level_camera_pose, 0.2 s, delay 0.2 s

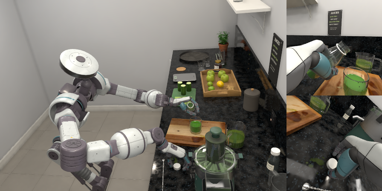R 82 1071 1091, 0 100 0, 97 0 -24, 54, tips 22 21 153, 30 96 155, 6 95 154. L 254 969 1471, 61 65 -46, -79 49 -36, 1, tips 21 -43 151, 30 -70 152, 6 -59 151. Camera 1091, -5 48 88, 99 11 0
R521768523500600500597500476054t500500500i500500500m500500500 L563742618561565454421549464001t500500500i500500500m500500500

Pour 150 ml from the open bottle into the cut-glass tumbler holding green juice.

R520768523500600500597500476040t500506500i500490500m500492500 L549733607555553436417532455000t503482494i500509497m500502499
